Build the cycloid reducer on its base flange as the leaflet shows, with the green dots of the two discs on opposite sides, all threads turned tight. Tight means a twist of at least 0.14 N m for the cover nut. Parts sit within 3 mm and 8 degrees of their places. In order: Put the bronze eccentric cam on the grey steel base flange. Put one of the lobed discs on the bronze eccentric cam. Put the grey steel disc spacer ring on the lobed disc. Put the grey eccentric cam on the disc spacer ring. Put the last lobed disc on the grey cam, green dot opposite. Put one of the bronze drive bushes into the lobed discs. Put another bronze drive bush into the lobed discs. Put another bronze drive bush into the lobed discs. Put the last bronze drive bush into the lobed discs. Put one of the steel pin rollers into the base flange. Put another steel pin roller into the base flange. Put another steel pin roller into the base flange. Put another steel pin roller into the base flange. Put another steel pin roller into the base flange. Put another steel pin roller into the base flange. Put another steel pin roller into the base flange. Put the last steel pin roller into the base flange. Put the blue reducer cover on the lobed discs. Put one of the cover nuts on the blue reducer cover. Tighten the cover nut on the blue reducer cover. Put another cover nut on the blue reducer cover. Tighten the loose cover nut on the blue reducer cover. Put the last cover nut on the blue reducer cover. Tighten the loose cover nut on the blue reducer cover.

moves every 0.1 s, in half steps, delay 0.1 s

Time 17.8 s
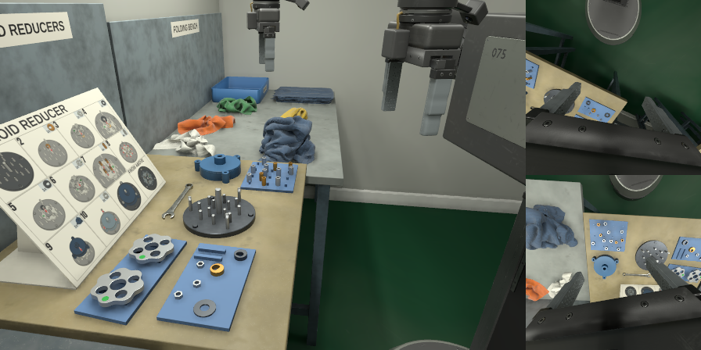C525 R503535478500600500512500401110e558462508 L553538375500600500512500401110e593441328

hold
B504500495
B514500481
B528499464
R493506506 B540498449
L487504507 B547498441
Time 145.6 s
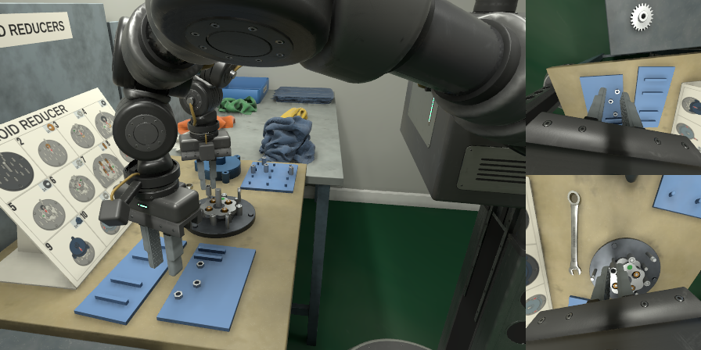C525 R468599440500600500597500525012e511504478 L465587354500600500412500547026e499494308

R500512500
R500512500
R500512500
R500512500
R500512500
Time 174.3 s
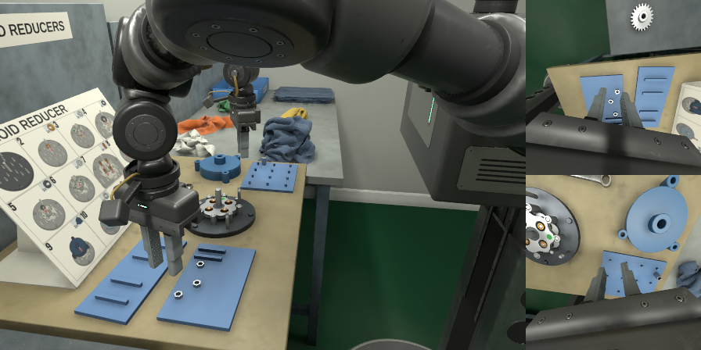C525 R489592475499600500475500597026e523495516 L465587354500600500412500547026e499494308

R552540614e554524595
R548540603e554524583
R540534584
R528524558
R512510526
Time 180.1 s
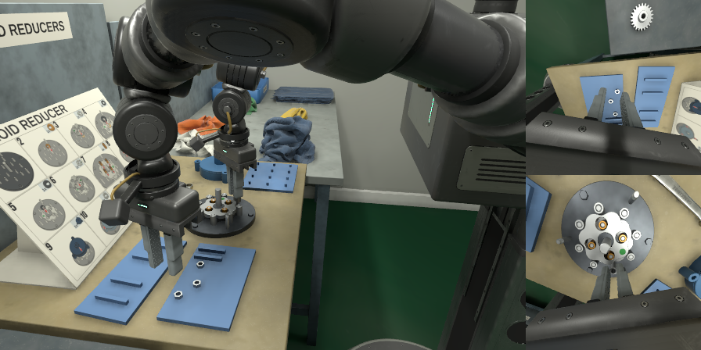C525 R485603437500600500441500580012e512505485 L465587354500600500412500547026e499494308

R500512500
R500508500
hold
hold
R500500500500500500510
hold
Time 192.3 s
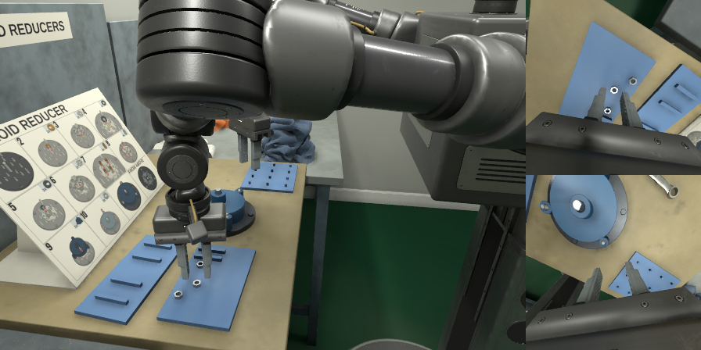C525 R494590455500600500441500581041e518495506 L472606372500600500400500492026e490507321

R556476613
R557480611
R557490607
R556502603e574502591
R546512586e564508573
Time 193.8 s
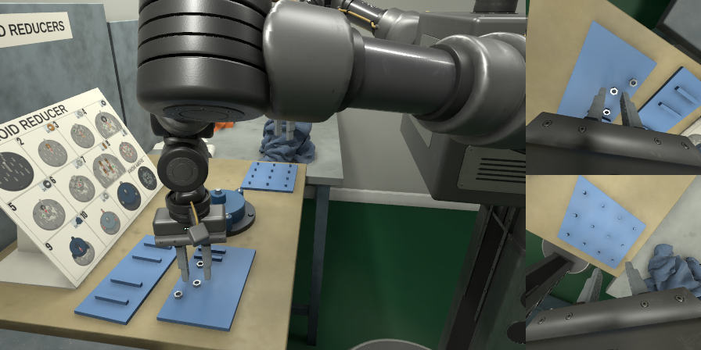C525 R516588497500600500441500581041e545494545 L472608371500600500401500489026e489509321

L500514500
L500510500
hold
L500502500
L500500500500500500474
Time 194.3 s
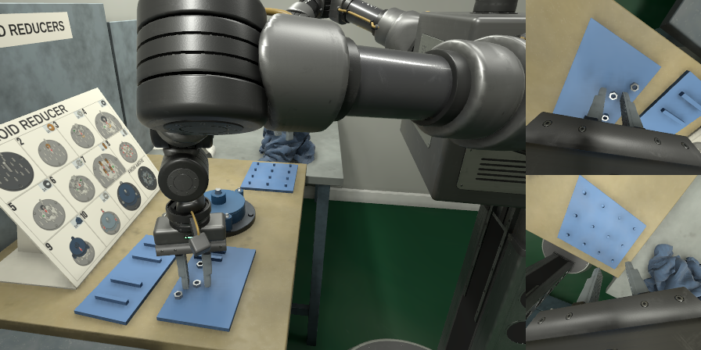C525 R516588497500600500441500581041e545494545 L471611371500600500401500488026e489511321

hold
hold
hold
hold
hold
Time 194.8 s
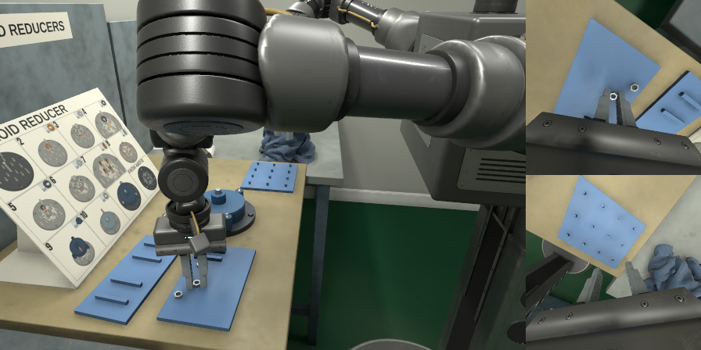C525 R516588497500600500441500581041e545494545 L471611371500600500401500488012e489511321

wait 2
L500490500
L501478504500498500500
L506464521500492500500
L515456544500484500500
L526454576500472500500e491470555
L535458601500462500500e487476584
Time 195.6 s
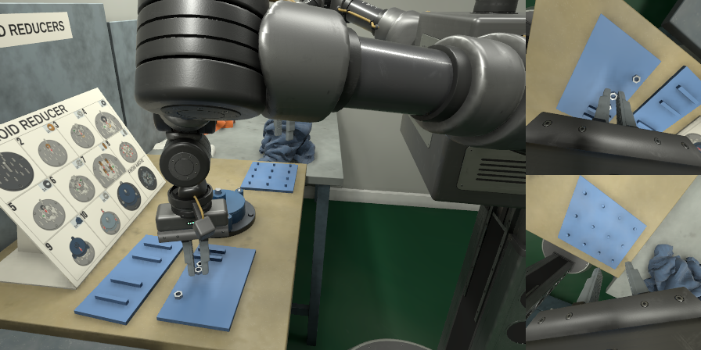C525 R516588496500600500441500581041e545494545 L473605375500600500402500483012e489507323

L538468615498456500500e485482597
L539474619500452500500e489492604
L537480619500448500500e493498606
L535484619502446500500e500502608
L533490622500446500500e505506613
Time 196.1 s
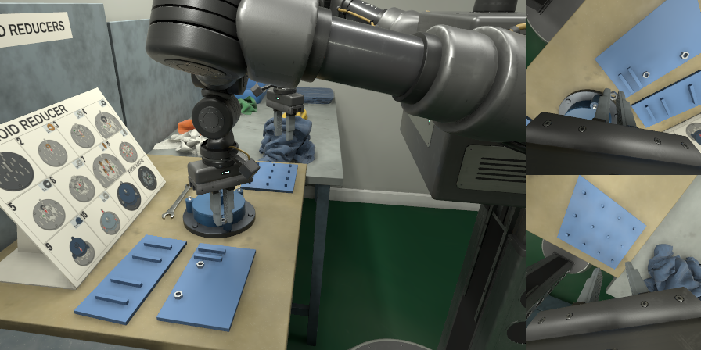C525 R516588497500600500441500581041e545494545 L482597403500600500415500447012e486503347

L529494623500450500500e511510614
L521498624500452500500e518514615
L512502620502458500500e525514609
L498506598502468500500e525518593
L488508572500478502500
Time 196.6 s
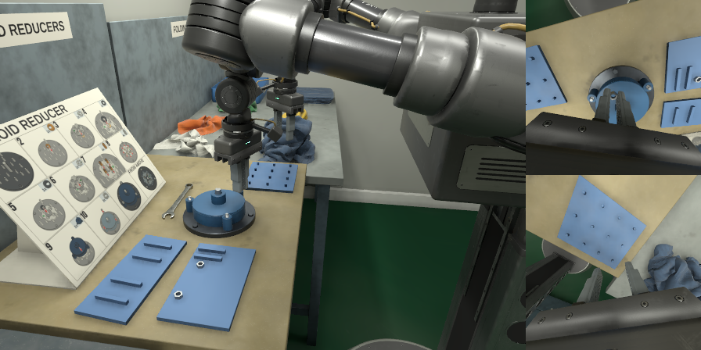C525 R516588497500600500441500581041e545494545 L488596434500600499446500416012e490506377

L487506537
hold
L498500498502500500500
hold
hold
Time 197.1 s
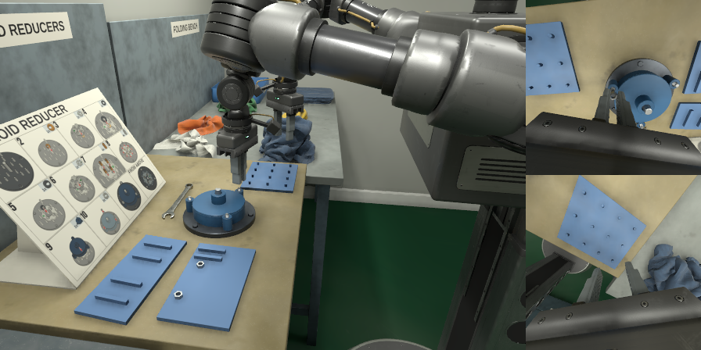C525 R516588497500600500441500581041e545494545 L486597444500600500454500411012e493508386

hold
hold
L500502500
hold
hold
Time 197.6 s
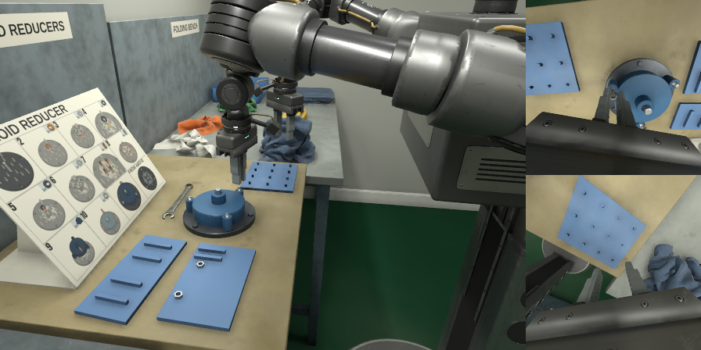C525 R516588497500600500441500581041e545494545 L486597444500600500454500411012e493508386

hold
L500508502
L500516502
L500518500
L500514500
L500510500
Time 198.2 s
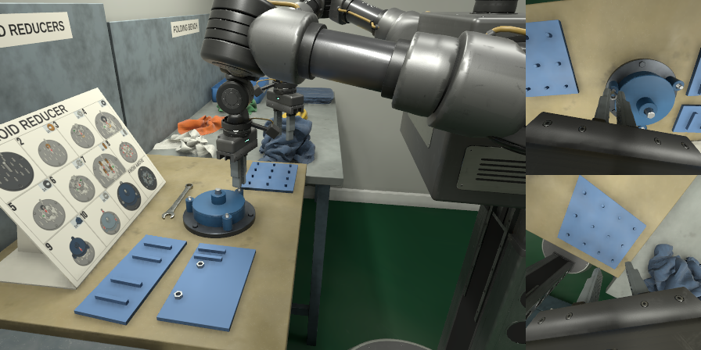C525 R516588497500600500441500581041e545494545 L486600444500600500454500411012e493510387

L500508500
hold
hold
hold
L500502500500546500500
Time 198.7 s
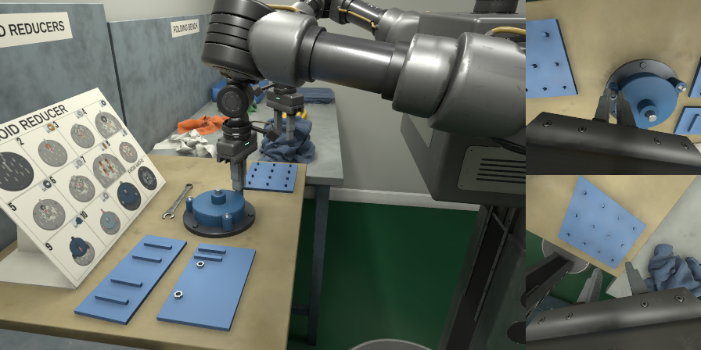C525 R516588497500600500441500581041e545494545 L486601444500600500454500411012e493511387

L500502500500592502500e508474509
L500502502500616502500
L500502502500618500500
L500502502500616500500
L500502502500616500500e513470512
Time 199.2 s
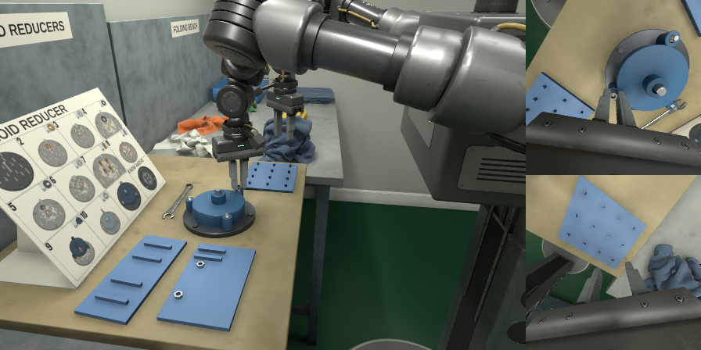C525 R516588497500600500441500581041e545494545 L486601444500600500404500472012e494506388

L502502502500616500500
L502502502500618500500
L502502502500618500500e508488509
L502502502500618500500e503498504
L502502502500616500500e500502502
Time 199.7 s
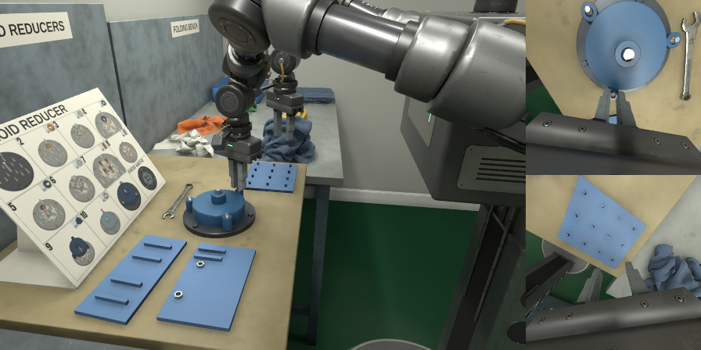C525 R516588497500600500441500581041e545494545 L486601444500600500427500568012e497500390

L504502501500618500500e500500500
L504502501500618500500e498504498
L504502501500618500500
L504502501500616498500e500502500
L504502499500618498500e498506498
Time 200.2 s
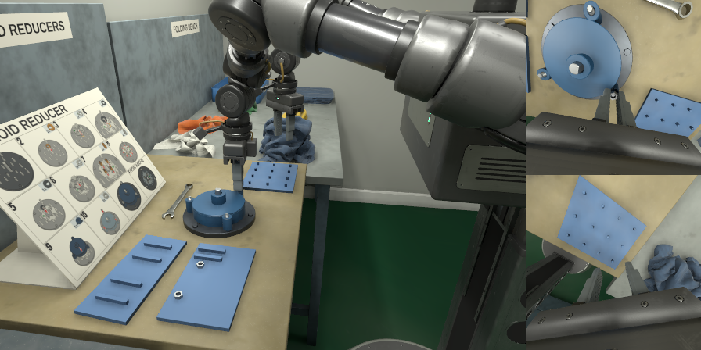C525 R516588497500600500441500581041e545494545 L486601444499600500520500598012e497499391

L504502499500618498500e497504496
L504500499500616498500e500500500
L504500499500616498500e500502500
L504500499500616500500e500500500
L504500497500618500500e500500502
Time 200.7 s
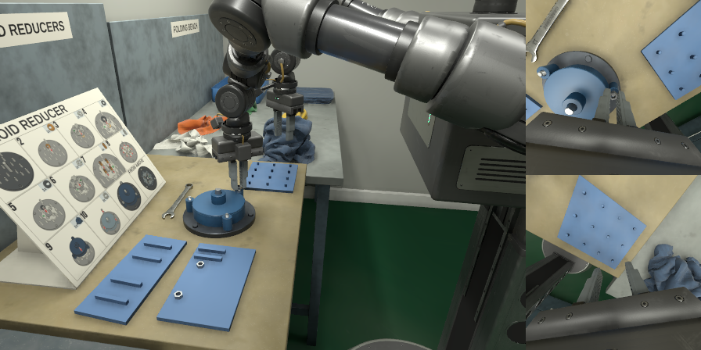C525 R516588497500600500441500581041e545494545 L486601444500600500594500534012e497500391

L502500498500618500500e498504500
L502500498500618500500e500500502
L502498498500616500500e500500500
L502498498498616500500e500502500
L502498498498616500500
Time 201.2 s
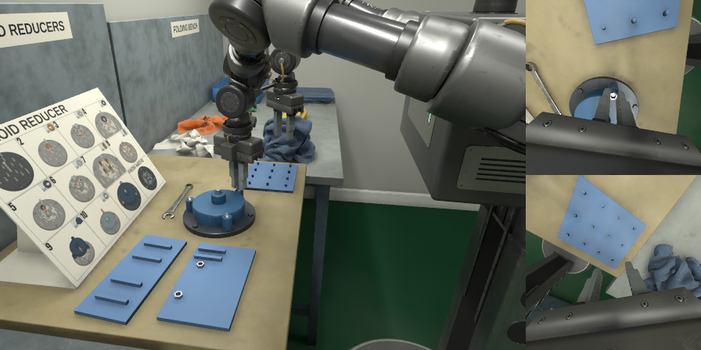C525 R516588497500600500441500581041e545494545 L486601444500600500577500436012e497499391

L502498500500616500500
L500498500500610500500
L500498500500574500500
hold
hold
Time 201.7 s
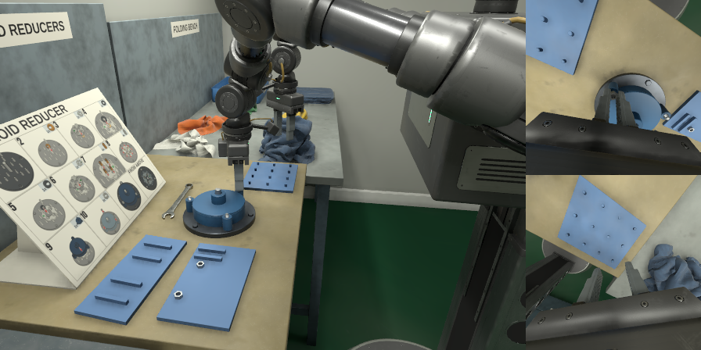C525 R516588497500600500441500581041e545494545 L486601444500600500505500400012e499496392

hold
L500498500500500500510
L500498500500500500509
hold
hold
L500498500500492500500
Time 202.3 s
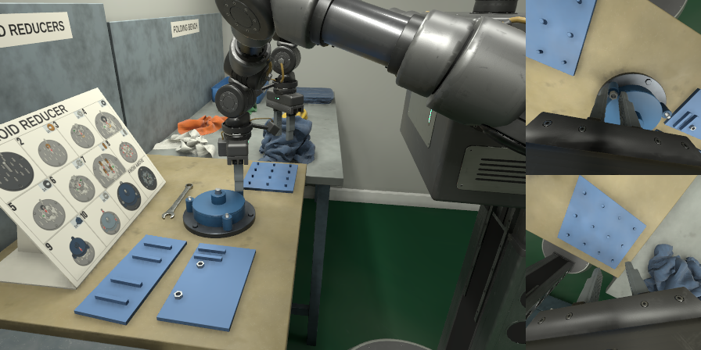C525 R516588497500600500441500581041e545494545 L486601444500600500504500400021e500496393

L500500500500452500500
L500502498500406500500
L502502498500382500500
L502502498500378500500
L500500500500378500500
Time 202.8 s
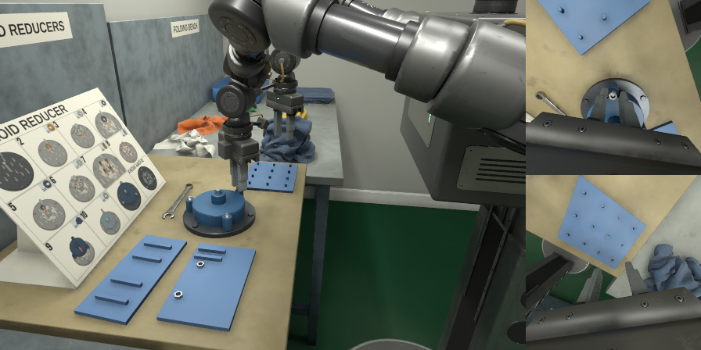C525 R516588497500600500441500581041e545494545 L486601444500600500564500423021e497500390

L500500500500376500500
L500500500500376500500
L500502500500376500500
L500502500500376500500
L502502500500378498500e496518499
